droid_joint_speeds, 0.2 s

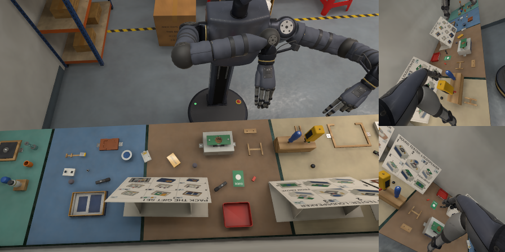R joints 119 9 -82 103 -96 99 -87, 436 65 1183, 0 0 -100, 100 0 0, 96, tips 15 -12 123, 21 106 124, 4 106 125, -13 107 122, -28 104 102. L joints 55 73 -24 95 107 -94 -30, 467 397 1109, -5 -4 -100, -60 80 -1, 96, tips 15 12 123, 24 -105 124, 6 -106 125, -10 -40 66, -22 -39 60. Torso joints 679. Base. Camera 936 -242 1961, -43 -1 -91, 4 100 -3

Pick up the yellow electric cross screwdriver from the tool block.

[0.00, 0.00, 0.00, -0.01, 0.00, 0.00, -0.01, 0.00, 0.000, 0.000, 0.000, 0.000, 0.000, 0.000, 0.000, 0.000, 0.000, 0.000, 0.000, 0.000, 0.000, 0.000, 0.000, 0.60, -0.01, -0.70, -0.17, 0.16, 0.05, -0.31, 0.00, 0.000, 0.000, 0.000, 0.000, 0.000, 0.000, 0.000, 0.000, 0.000, 0.000, 0.000, 0.000, 0.000, 0.000, 0.000, -0.003, 0.000, 0.000, 0.00]
